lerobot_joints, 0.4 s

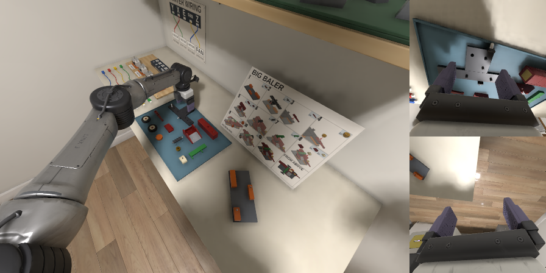R joints 143 72 -114 134 119 -99 61, 317 -317 318, 0 0 -100, 0 -100 0, 94. L joints 85 39 -99 41 97 -79 -11, 670 462 57, 0 0 -100, -23 -97 1, 80. Torso joints 424. Base. Head 34 54. Camera 221 40 603, 49 33 -81, 55 -83 0
{"right_j1.pos": 142.5, "right_j2.pos": 72.2, "right_j3.pos": -113.9, "right_j4.pos": 133.8, "right_j5.pos": 119.3, "right_j6.pos": -98.8, "right_j7.pos": 60.6, "right_grip.pos": 100, "left_j1.pos": 85.0, "left_j2.pos": 38.7, "left_j3.pos": -99.3, "left_j4.pos": 41.3, "left_j5.pos": 97.1, "left_j6.pos": -79.1, "left_j7.pos": -11.3, "left_grip.pos": 85, "t1.pos": 423.5, "forward.pos": 0.0, "left.pos": 0.0, "turn_left.pos": 0.0, "pan.pos": 33.6, "tilt.pos": 53.9}

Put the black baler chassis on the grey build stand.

{"right_j1.pos": 142.5, "right_j2.pos": 72.2, "right_j3.pos": -113.9, "right_j4.pos": 133.8, "right_j5.pos": 119.3, "right_j6.pos": -98.8, "right_j7.pos": 60.6, "right_grip.pos": 100, "left_j1.pos": 83.9, "left_j2.pos": 38.7, "left_j3.pos": -99.1, "left_j4.pos": 41.6, "left_j5.pos": 96.6, "left_j6.pos": -77.6, "left_j7.pos": -10.9, "left_grip.pos": 74, "t1.pos": 423.5, "forward.pos": 0.0, "left.pos": -0.1, "turn_left.pos": 0.0, "pan.pos": 33.6, "tilt.pos": 53.9}
